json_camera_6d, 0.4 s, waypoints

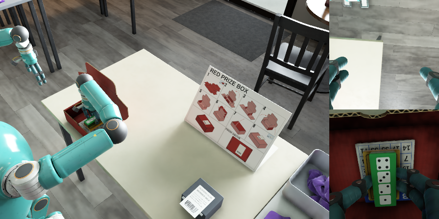R -341 45 1440, -1 69 72, -71 -52 48, 31, tips 0 -24 145, 12 24 147, -12 24 146. L -639 -168 1484, -2 69 72, -70 -52 48, 115, tips 0 66 145, 12 -65 147, -12 -66 147. Base. Camera 1913, 2 -70 -72
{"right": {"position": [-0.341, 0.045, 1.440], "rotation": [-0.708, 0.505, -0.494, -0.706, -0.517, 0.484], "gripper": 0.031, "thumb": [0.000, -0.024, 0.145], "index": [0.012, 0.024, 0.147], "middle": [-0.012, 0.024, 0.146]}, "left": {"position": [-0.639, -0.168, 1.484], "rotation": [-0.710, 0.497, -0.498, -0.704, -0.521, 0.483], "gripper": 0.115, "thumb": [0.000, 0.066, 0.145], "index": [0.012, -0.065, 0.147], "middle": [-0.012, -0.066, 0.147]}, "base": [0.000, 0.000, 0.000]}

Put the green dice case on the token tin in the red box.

{"right": {"position": [-0.341, 0.045, 1.440], "rotation": [-0.708, 0.505, -0.493, -0.706, -0.515, 0.486], "gripper": 0.038, "thumb": [0.000, -0.029, 0.146], "index": [0.012, 0.028, 0.147], "middle": [-0.012, 0.028, 0.146]}, "left": {"position": [-0.639, -0.168, 1.485], "rotation": [-0.710, 0.497, -0.498, -0.704, -0.521, 0.483], "gripper": 0.083, "thumb": [0.000, 0.053, 0.145], "index": [0.012, -0.045, 0.147], "middle": [-0.012, -0.045, 0.147]}, "base": [0.000, 0.000, 0.000]}
